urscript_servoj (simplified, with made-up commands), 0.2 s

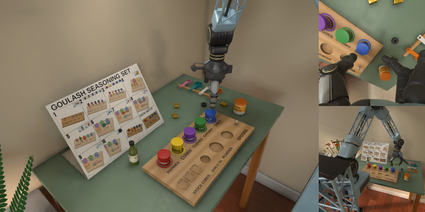R joints 7 39 -19 111 23 34 13, 628 -227 126, -1 2 -100, 58 -81 -2, 70, tips 0 -55 176, 30 125 157, 0 39 178, -30 124 158. Torso joints 644. Camera 166 518 686, 60 -55 -58, -70 -72 -5
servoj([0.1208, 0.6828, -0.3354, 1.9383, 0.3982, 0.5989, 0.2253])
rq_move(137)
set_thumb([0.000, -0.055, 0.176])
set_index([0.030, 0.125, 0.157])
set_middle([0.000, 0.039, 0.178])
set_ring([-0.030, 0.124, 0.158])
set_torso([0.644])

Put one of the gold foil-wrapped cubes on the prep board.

servoj([0.1718, 0.7395, -0.3808, 1.8646, 0.4500, 0.6296, 0.3237])
rq_move(168)
set_thumb([0.000, -0.046, 0.176])
set_middle([0.000, 0.027, 0.178])
set_ring([-0.030, 0.124, 0.157])
